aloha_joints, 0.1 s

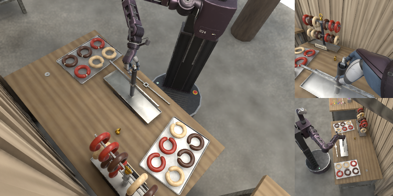R joints 62 98 -79 126 47 -36 95, 429 -342 270, 29 44 -85, 84 -54 0, 27, tips 13 12 105, 12 67 105, 5 37 62, -9 34 55, -18 33 50. Torso joints 707. Base. Camera 1097 -230 1158, -51 -1 -86, -22 97 12
[1.080, 1.709, -1.377, 2.199, 0.826, -0.624, 1.661, 0.33, 0.013, 0.012, 0.105, 0.012, 0.067, 0.105, 0.005, 0.037, 0.062, -0.009, 0.034, 0.055, -0.018, 0.033, 0.050, 0.707, 0.000, 0.000, 0.000]

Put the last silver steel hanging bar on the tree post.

[1.076, 1.728, -1.374, 2.196, 0.849, -0.606, 1.637, 0.33, 0.013, 0.012, 0.105, 0.012, 0.067, 0.105, 0.005, 0.037, 0.061, -0.009, 0.034, 0.055, -0.018, 0.033, 0.049, 0.707, 0.000, 0.000, 0.000]
